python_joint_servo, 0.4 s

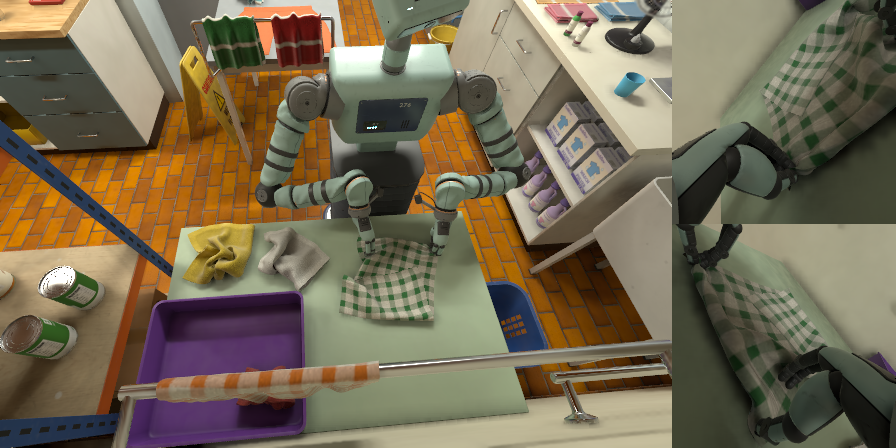R joints 33 34 -51 134 51 -121 102, 369 -78 854, 2 0 -100, 98 17 2, 48, tips 13 9 104, 18 70 105, 4 70 105. L joints 33 42 -46 133 55 -114 99, 396 129 853, -1 1 -100, -99 11 1, 0, tips 13 -37 102, 15 -48 105, 4 -47 104. Torso joints 241. Base. Camera 790 -212 1716, -50 5 -86, 8 100 1
right.servo_j([0.577, 0.585, -0.897, 2.345, 0.886, -2.116, 1.778])
right.gripper.move(0.048)
right.move_thumb(0.013, 0.009, 0.104)
right.move_index(0.018, 0.070, 0.105)
right.move_middle(0.004, 0.070, 0.105)
left.servo_j([0.573, 0.738, -0.800, 2.320, 0.954, -1.990, 1.726])
left.gripper.move(0.000)
left.move_thumb(0.013, -0.037, 0.102)
left.move_index(0.015, -0.048, 0.105)
left.move_middle(0.004, -0.047, 0.104)
torso.move(0.241)
base.move(0.000, 0.000, 0.000)

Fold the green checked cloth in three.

right.servo_j([0.575, 0.588, -0.899, 2.343, 0.880, -2.107, 1.774])
right.gripper.move(0.040)
right.move_thumb(0.013, 0.017, 0.104)
right.move_index(0.018, 0.066, 0.105)
right.move_middle(0.004, 0.068, 0.105)
left.servo_j([0.573, 0.738, -0.801, 2.318, 0.953, -1.989, 1.725])
left.move_thumb(0.016, -0.058, 0.091)
left.move_index(0.017, -0.031, 0.097)
left.move_middle(0.004, -0.041, 0.101)
